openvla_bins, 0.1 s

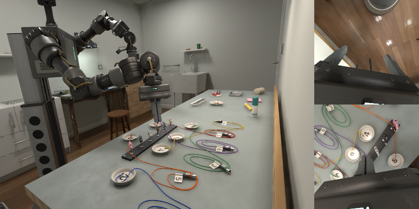R 2 52 612, 13 99 -10, -97 11 -20, 2. L -156 -215 1117, 6 97 24, -20 -22 96, 110. Camera 1097, -6 -97 -24

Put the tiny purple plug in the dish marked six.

130 128 129 128 128 128 1 128 128 128 128 128 128 255
